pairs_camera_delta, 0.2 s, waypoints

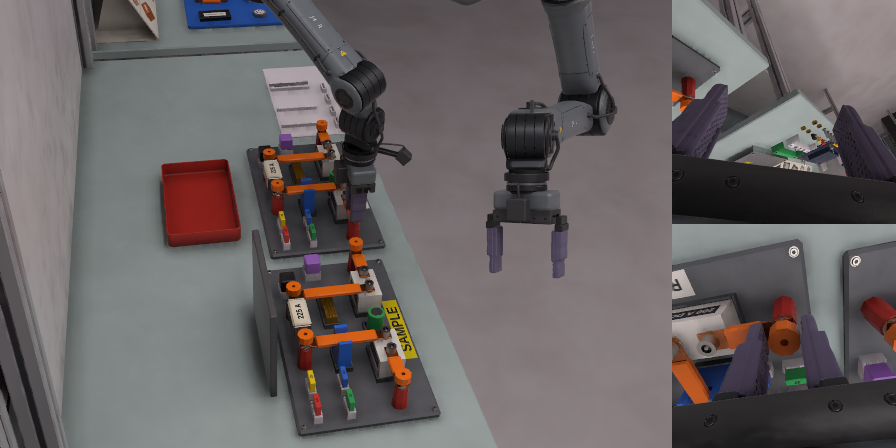R 38 -30 1682, -5 79 61, 20 61 -77, 31. L 305 69 1334, 3 99 12, 83 5 -55, 94. Base. Camera 1098, 5 -79 -61

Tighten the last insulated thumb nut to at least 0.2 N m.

R: grip=-31 | L: position x=+0 y=+0 z=+0 | base forward=+0 left=+0 turn_left=+0.0
